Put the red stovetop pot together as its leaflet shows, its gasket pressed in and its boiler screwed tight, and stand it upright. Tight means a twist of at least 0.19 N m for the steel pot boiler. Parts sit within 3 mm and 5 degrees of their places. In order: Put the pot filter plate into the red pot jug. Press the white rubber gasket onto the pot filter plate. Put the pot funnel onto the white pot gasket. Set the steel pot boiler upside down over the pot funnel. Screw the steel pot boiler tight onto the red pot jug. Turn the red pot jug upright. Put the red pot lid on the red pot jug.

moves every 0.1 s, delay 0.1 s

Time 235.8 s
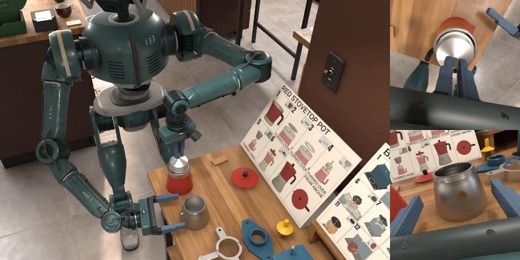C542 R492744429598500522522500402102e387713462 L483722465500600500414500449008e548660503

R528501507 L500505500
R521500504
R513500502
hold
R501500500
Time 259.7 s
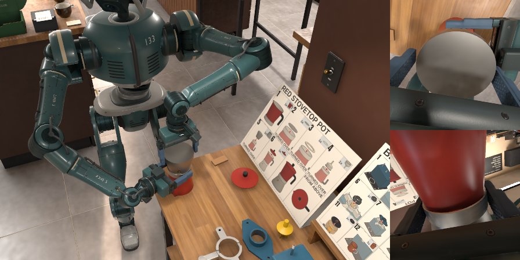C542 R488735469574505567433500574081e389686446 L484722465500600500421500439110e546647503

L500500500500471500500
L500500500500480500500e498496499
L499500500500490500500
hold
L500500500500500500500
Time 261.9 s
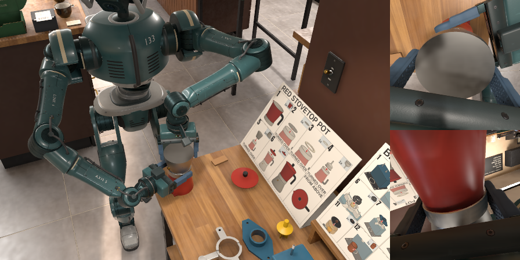C542 R488735469574505567433500574081e389686446 L484722465500600500400500498100e547648503

L501500501500518499500
L501500501500515499500
L500500500500514500500
R499500501500498500500 L500500500500509500505
L500500500
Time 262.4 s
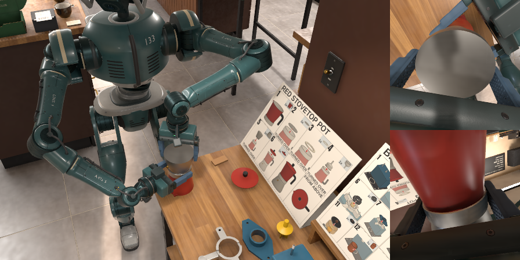C542 R488735468576505565435500576081e388686446 L484722465500600500403500524101e547649503

hold
hold
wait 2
L500500500500502500510
hold
hold
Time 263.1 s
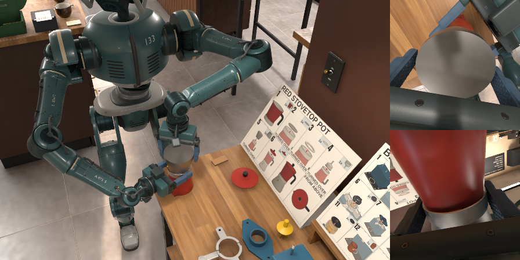C542 R488735469574505567433500574081e389686446 L484722465500600500404500526110e547649503

hold
hold
hold
L500488500
L502476500e501485505
L514473502500496500500
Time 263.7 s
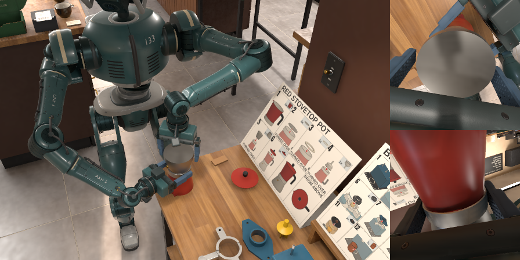C542 R488735469574505567433500574081e389686446 L484719465500600500404500527110e547646504

L529478504500492500500
L543485505500489500500
L550493507501487500500
L554497508500485500500
L554499508500485500460e522502538
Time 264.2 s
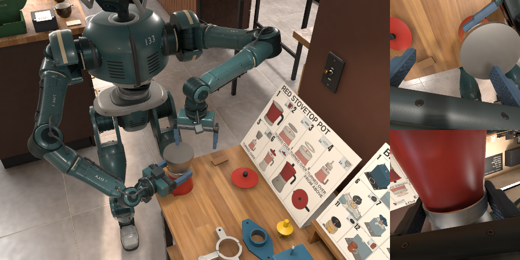C542 R488735469574505567433500574081e389686446 L504710467500600500400500509110e560645521

L550504507500482500460
L547511506500478500460
R500494500 L542523505501473500460
R500488500499500499500 L538532505501468500460
R501482499494500493500 L534539505500464499460
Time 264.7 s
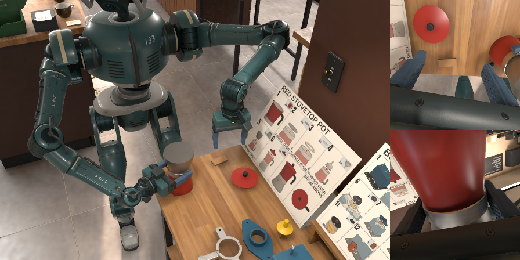C542 R488734469574506567433500575081e388685446 L530717470499600501406499467074e568650536

R501480500487500487500 L530543505500463499468e504513509
R502484501478500479500e491498499 L523546503500467499500
R501489501471500473500 L516547502499473500500
R501493501468500470500 L508540501499482500500
R501494500467500470500 L503528501500490500500
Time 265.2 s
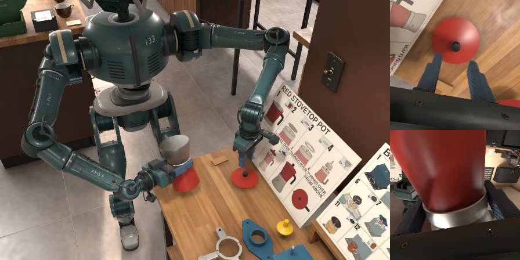C542 R489727469576504565442550564081e383686446 L543741472500600500440500420038e569659537

R501494500467500470500 L500514500500496499500
R501493501467500470500
R501494502467500470500 L499500500
R502495501468500470500e496514507
R501498501468500470500e498515508
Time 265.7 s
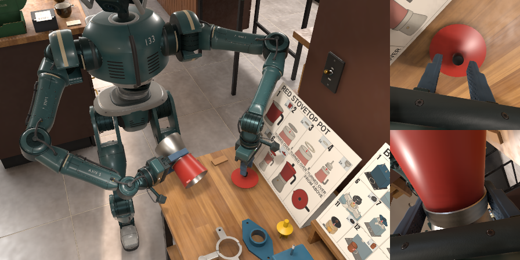C542 R490724469578501563487598514081e379694450 L543746472500600500445501417038e568660536

R501500501467500470500 L500500500
R501502502467500469500
R501504502468500470500
R501505502467500470500e503516509
R501505501467501470500e504514509
